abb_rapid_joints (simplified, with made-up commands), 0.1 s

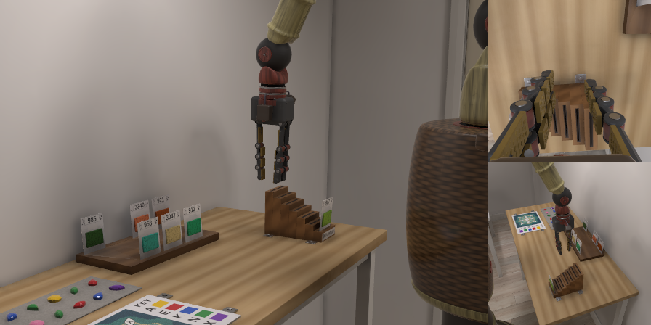R joints -2 23 35 95 -1 25 -93, 561 12 971, 2 -1 -100, 99 11 2, 36. Torso joints 382. Camera -361 1386 1268, 58 -80 -16, -81 -59 1
MoveAbsJ [-1.6,22.9,35.2,95.4,-1.5,25.2,-93.2], v10, fine, tool0;
g_MoveTo 36.0;
Set_torso [382.4];

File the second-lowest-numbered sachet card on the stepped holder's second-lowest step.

MoveAbsJ [-5.8,26.9,33.6,90.3,-0.9,27.3,-88.8], v300, fine, tool0;
